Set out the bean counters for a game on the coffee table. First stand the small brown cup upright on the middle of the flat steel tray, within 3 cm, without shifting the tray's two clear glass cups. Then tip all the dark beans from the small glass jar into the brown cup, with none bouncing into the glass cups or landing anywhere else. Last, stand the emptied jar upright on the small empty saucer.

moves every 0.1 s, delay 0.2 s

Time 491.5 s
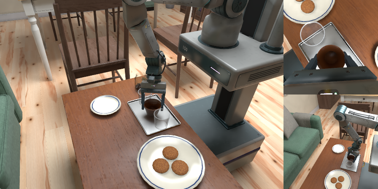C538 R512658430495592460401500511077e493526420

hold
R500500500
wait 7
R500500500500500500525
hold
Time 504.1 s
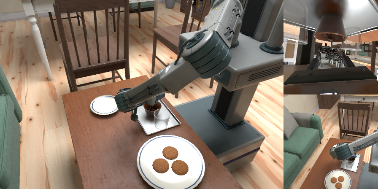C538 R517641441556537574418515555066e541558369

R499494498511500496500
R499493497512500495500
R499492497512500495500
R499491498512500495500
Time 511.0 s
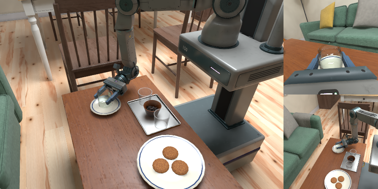C538 R452651439442521421420500560066e487551477

R500505500
R500499500
hold
hold
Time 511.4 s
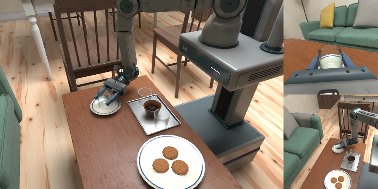C538 R452652439442521422420500560066e487552478

hold
hold
hold
R500500501500500500540
R500500501500500500540
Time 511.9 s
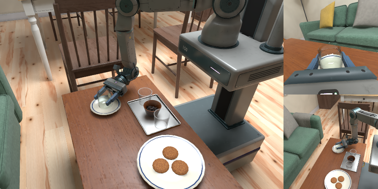C538 R452652439442521421420500560066e487552478

R500500500500500500529
hold
hold
hold
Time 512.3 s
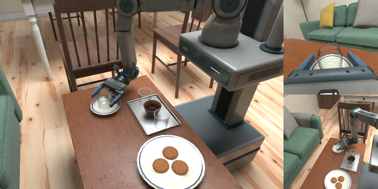C538 R452652439442521421420500560110e487552478

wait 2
R504496505
R508491510
R512482517
R516474522
R518467524
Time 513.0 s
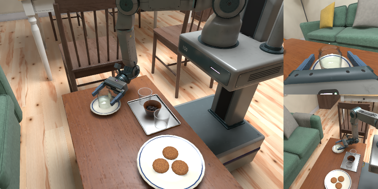C538 R454650441442521422420500560110e488550479

R517465523e504468510
R515463520e505468508
R513465518e506469507
R509473513
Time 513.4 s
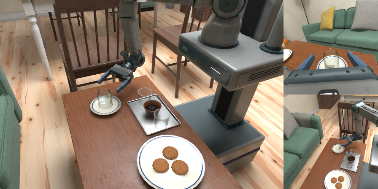C538 R461637451441521422420500560110e489538485

R505482507
R503491504
hold
R500500500500500501500
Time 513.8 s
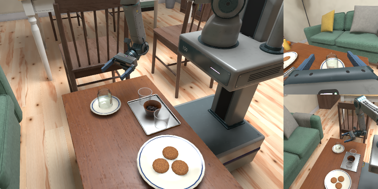C538 R465625457441521422420500560110e491526487

hold
hold
hold
hold
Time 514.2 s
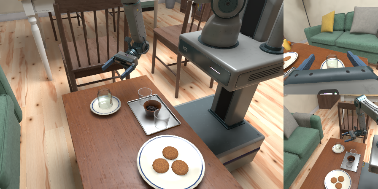C538 R466624457441521422420500560110e492526487

hold
hold
hold
hold
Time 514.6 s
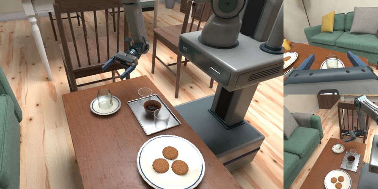C538 R466624457441521422420500560110e492526487

hold
hold
hold
hold
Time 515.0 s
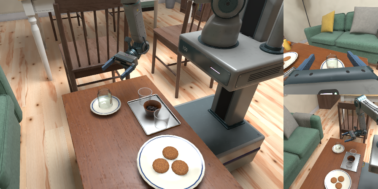C538 R466624457441521422420500560110e492526487

done
